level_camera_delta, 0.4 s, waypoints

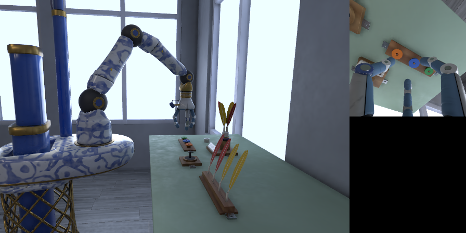R 58 230 1147, 0 100 -1, -14 0 99, 62, tips 0 -39 146, 34 19 147, -34 19 147. Base. Camera 345, 0 16 99, 100 -2 0

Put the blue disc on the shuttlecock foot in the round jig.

R517527540501502500501t500499500i500500499m500500499
